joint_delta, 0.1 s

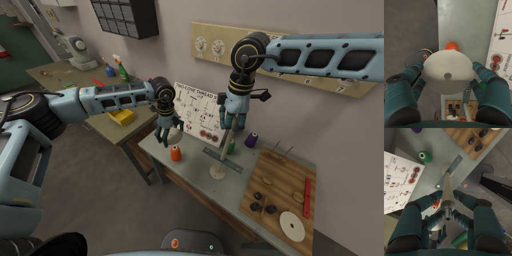R joints 128 30 -114 100 -58 82 54, 443 -91 362, -1 1 -100, -99 -14 0, 12, tips 18 -14 130, 19 14 131, -19 5 128, -19 -5 128. L joints 96 36 -98 96 -86 85 29, 488 128 236, 0 0 -100, 86 -50 0, 86, tips 19 51 132, 19 -51 132, -19 -52 132, -19 51 132. Torso joints 703. Base. Camera 134 8 674, 68 5 -74, 8 -100 0

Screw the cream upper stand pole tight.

R536473446475536475823488t500516493i500475488m500484491r500516491 L501501500502500500501485t499485501i502521500m502526500r502478500 B500500500
